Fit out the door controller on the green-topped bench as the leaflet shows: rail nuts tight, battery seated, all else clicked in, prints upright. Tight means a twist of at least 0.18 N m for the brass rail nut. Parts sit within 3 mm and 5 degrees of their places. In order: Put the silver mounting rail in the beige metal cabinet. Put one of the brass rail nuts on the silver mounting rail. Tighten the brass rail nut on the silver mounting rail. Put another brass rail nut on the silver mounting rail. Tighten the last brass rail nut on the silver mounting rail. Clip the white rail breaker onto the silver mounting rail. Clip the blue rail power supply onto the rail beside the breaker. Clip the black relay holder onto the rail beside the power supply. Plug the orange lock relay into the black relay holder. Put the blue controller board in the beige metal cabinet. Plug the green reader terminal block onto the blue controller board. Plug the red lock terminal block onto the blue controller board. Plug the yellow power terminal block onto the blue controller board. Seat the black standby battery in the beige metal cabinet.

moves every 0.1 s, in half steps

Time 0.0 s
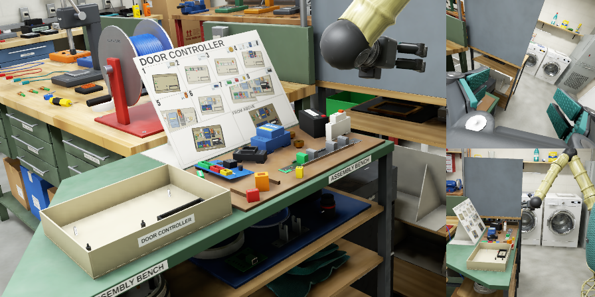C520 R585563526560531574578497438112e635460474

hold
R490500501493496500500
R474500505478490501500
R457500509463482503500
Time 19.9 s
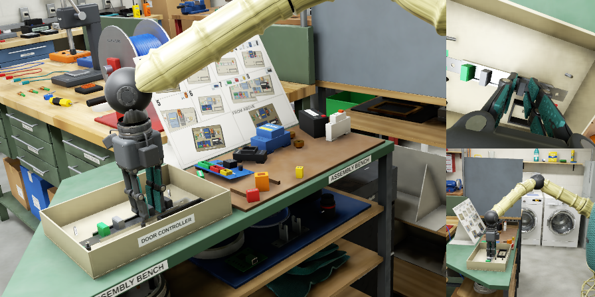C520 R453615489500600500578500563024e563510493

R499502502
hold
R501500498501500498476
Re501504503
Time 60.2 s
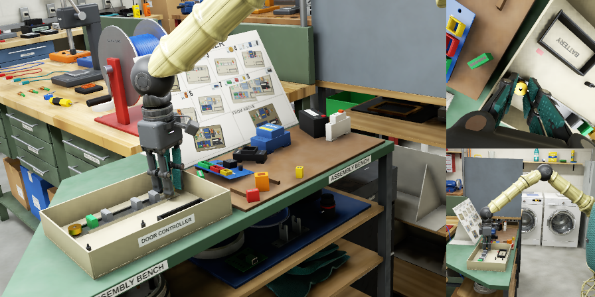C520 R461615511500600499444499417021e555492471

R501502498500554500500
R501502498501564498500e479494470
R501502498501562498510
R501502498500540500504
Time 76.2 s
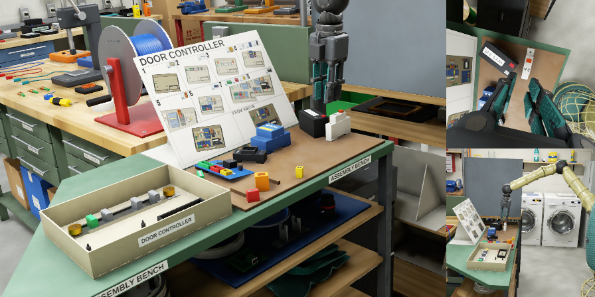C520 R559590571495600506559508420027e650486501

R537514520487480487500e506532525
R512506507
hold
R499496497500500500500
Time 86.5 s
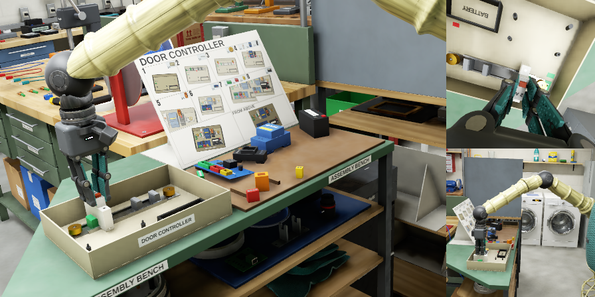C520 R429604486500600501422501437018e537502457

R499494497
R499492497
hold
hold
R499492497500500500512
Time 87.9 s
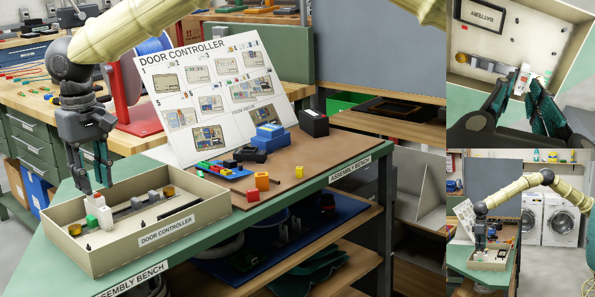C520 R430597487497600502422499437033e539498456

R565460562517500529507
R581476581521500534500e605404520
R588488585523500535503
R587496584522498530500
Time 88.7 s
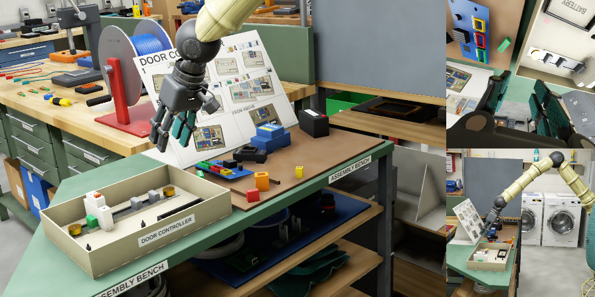C520 R467592523463589527425488435047e574470463

R590500586508502495503e554490534
R591500585504502490500e558498543
R591504585498500487504e561508554
R591506585493500484500e564518563
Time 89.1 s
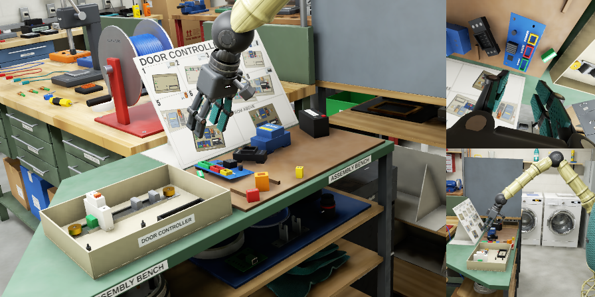C520 R487592541469591528424494435054e587470473

R591504585488500481503
R591502585481500477500
R592502583475500473503
R587506580474500470500
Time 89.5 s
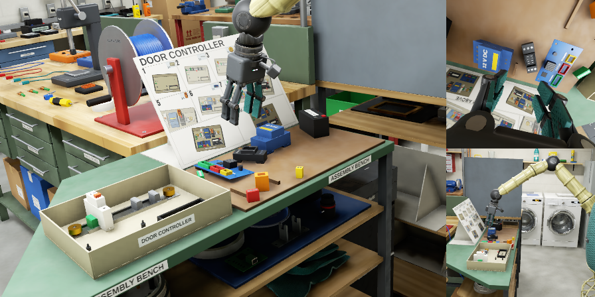C520 R507593559485598514424498435061e601478489

R581506574474500470500e515558559
R562512555479500477500
R539518536485500486500
R517512515494500491500
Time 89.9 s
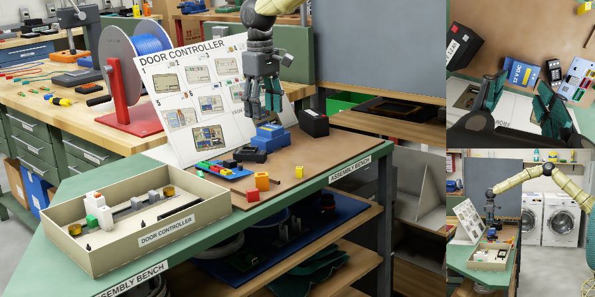C520 R519596570499600499424499435061e604488499

hold
hold
hold
R510526492
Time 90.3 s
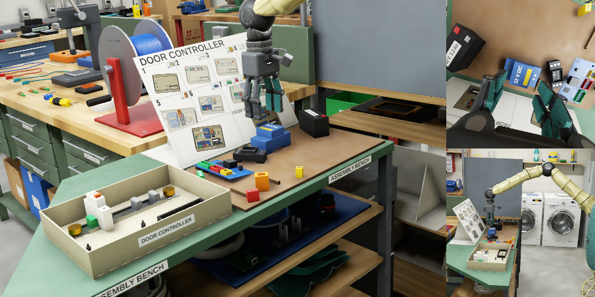C520 R519597570500600500424500435061e603489500

R518552483
R514556485
R506544494
R499526497
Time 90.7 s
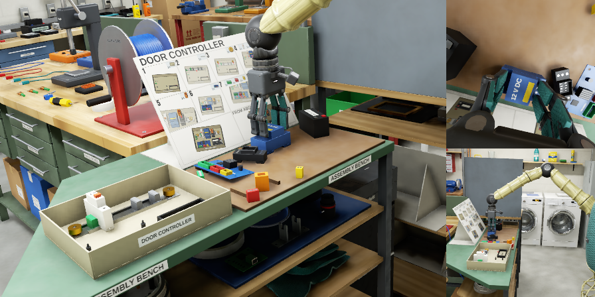C520 R522608568500600500424500435061e603491501

hold
hold
R500498500500500500460
R500500500500500500460
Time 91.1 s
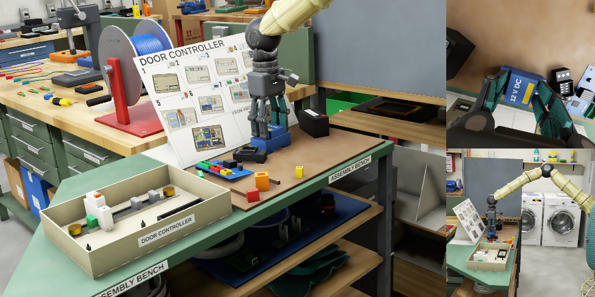C520 R522608568500600500424500435051e602491501

R500500500500500500460
R501500498500500500460
R501500498500500500490
R500500500500500500490
R498500499500500500490
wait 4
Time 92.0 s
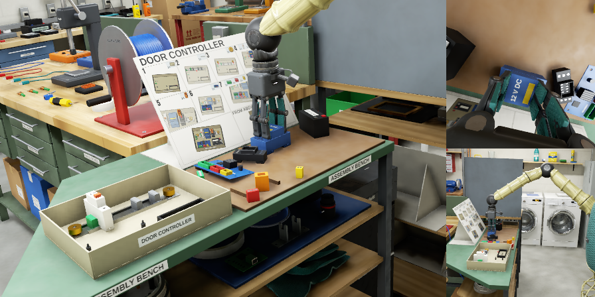C520 R522608568500600500424500435046e602491501

R500470500
R498438499e519478488
R492404490502496504500
R481392481509490508500
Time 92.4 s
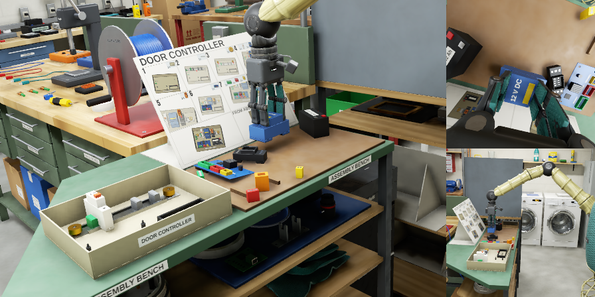C520 R521597567499600500425500434046e606487499

R449416457523474516500
R418452430535458524500
R402476415541450525500e497444444
R400482412539450520500e483454444
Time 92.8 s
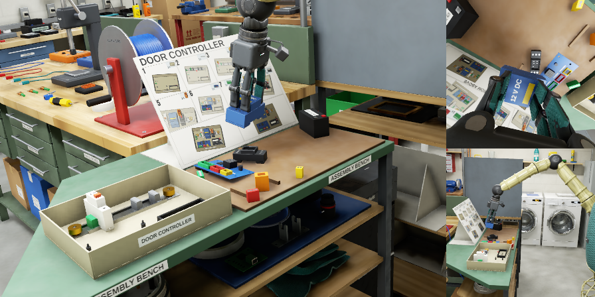C520 R506584555481596520445507417046e608474487

R401486410534452514500
R401490410526452507500
R401492410522450499500
R401498410516450493500e452506487
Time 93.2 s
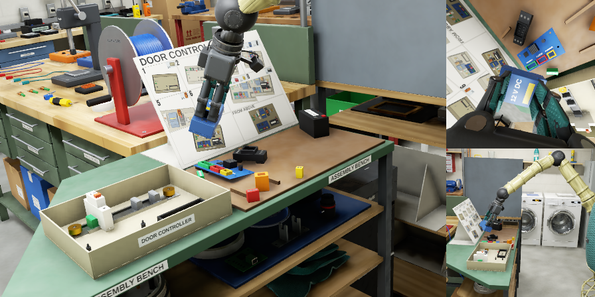C520 R485582536467589531477524406046e598468477

R402500411512452489500e453522504
R402502411508452484500e448534512
R403506409500452477500e436548519
R405508410495452471500
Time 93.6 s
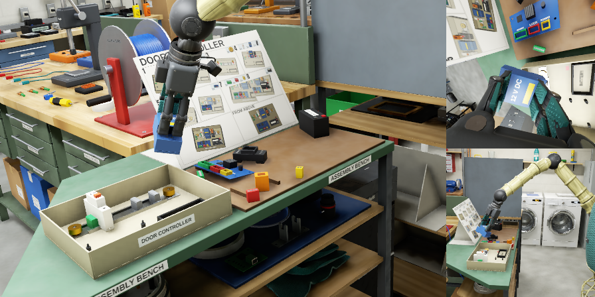C520 R464582517469592524515529406046e586475479

R406514413490450463500
R406520413484450457500
R416538419482456461500
R430554431482462468500e390604495
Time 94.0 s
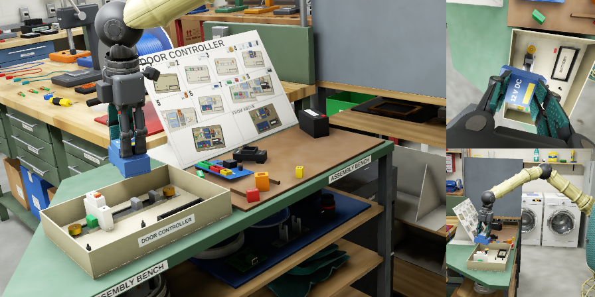C520 R446586500489599508550512414046e562493480

R460562461487478483500
R487562490
R502546501
R503526499502500501500
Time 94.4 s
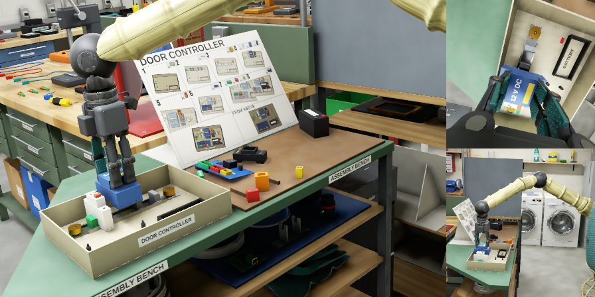C520 R439600494500600500562500422046e553505480

hold
R500502500
hold
hold
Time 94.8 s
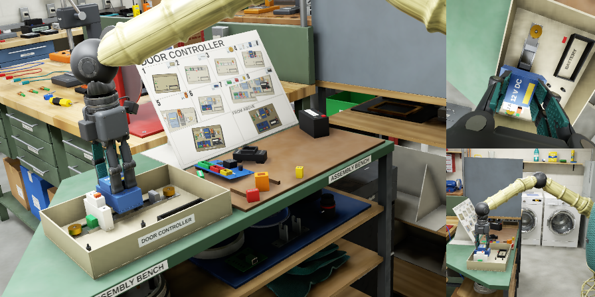C520 R439601493500600500562500422046e552506480

hold
hold
R501500498
R501502498
R500508500
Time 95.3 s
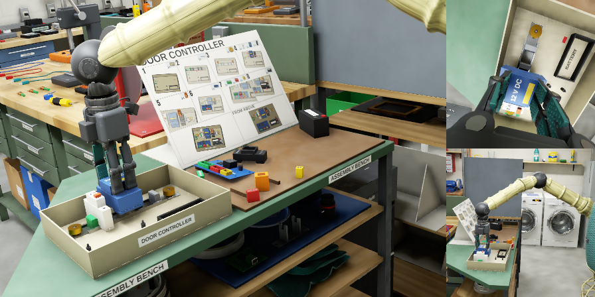C520 R439602493500600500562500422046e552506480

R500512500
R500514500
R501514498
R501508498
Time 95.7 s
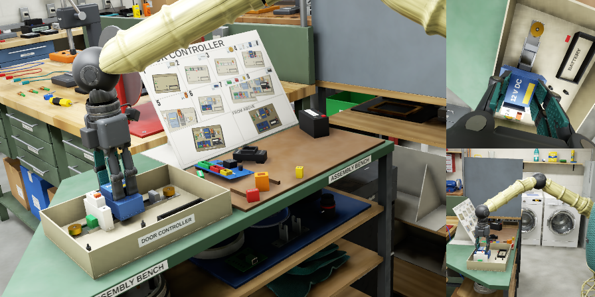C520 R439605493500600500562500422046e551507481

hold
hold
R500506500
R500516500497500501500
R500522500
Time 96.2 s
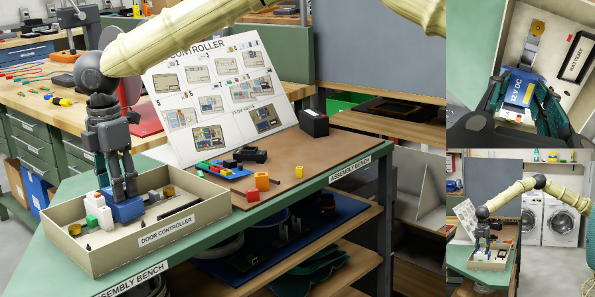C520 R439607493500600500562500422046e551508481

R500520500500500500500
R501524498
R500530500
R500532500
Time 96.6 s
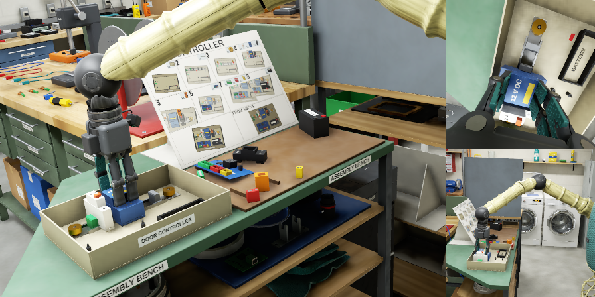C520 R439608493500600500562500422046e551509481

R500530500
R500520500
R500510500
R500500500
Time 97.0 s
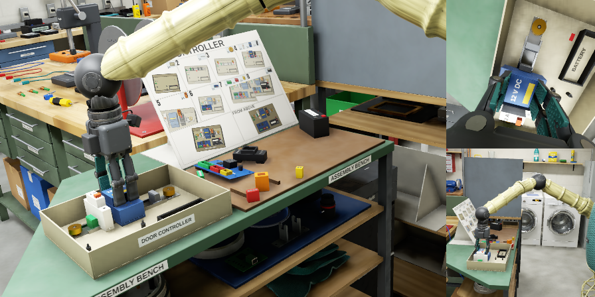C520 R439608493500600500562500422046e551508481

R500494500
R500492500
hold
hold
R500492500498500499512
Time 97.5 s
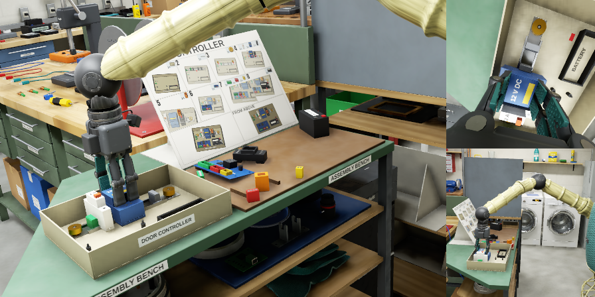C520 R439608493500600500562500422046e551508481

hold
hold
hold
hold
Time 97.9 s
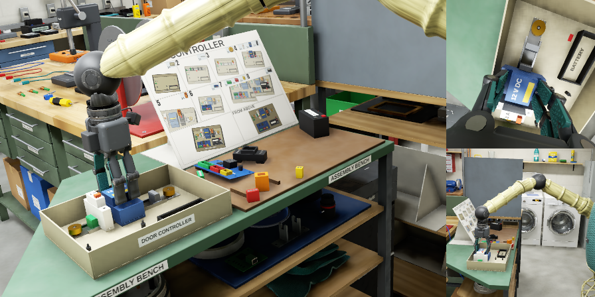C520 R439607494500600499562499422058e551508481

hold
hold
R502472501502500501500e511488502
R507444507504498505500e527466502
R534430528515492521500e574426513
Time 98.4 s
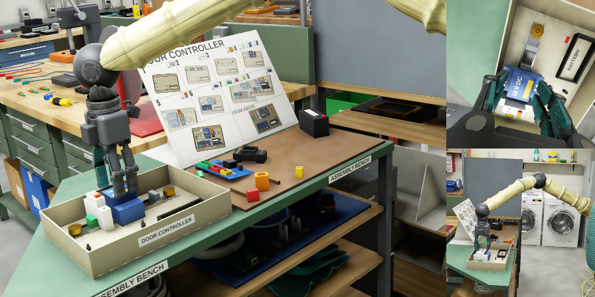C520 R439602494499600501563501422058e554505481

R564440552526484537497e620400523
R588454571532480543497e641398524
R595470578533478537500e634412515
R598484577530478523500e615436512
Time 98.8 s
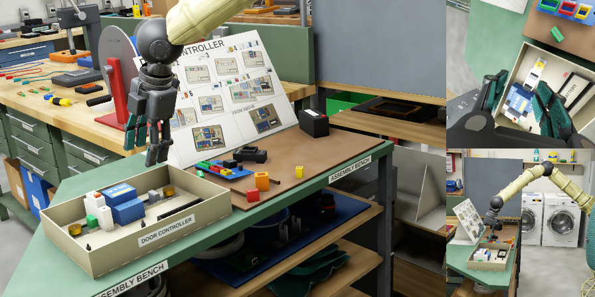C520 R456592508469593520567536435058e581484485

R601492577524478510500
R603496581517478496500
R603502581508480484497
R601512580498480473500e583540563
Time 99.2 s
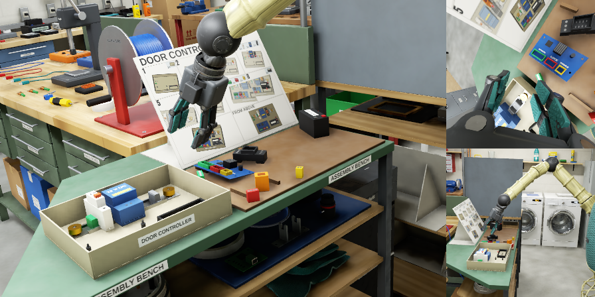C520 R478590525465590526576544453052e602480492

R603518581488480462500e572560573
R602522578475478456500e550572571
R595524571469478455500e524572560
R569530548473484464500e501560540
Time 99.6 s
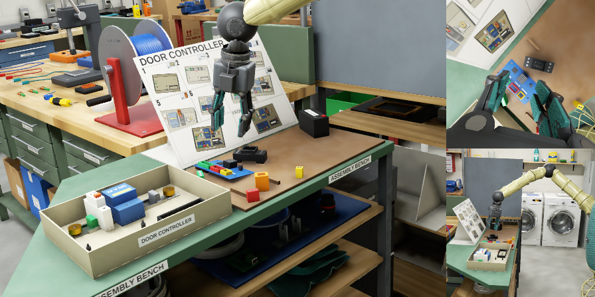C520 R498594540485598512591518462052e614494506

R541530528483490475500e490542524
R519518512491496488500
hold
R501500498499500497500
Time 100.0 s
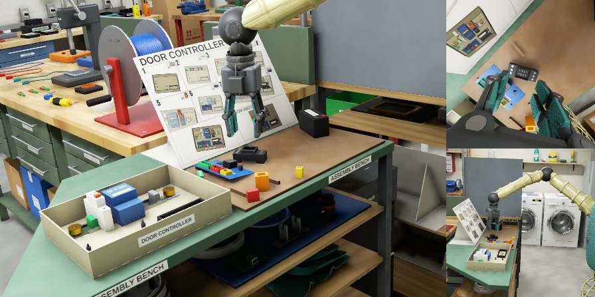C520 R506599546499600500594501466052e613499510

hold
R498500499
hold
hold
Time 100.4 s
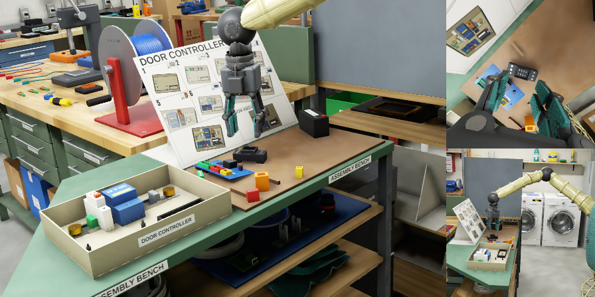C520 R506599545500600500594500467052e613500509

R503524511
R507550523
R506560520
R504548509
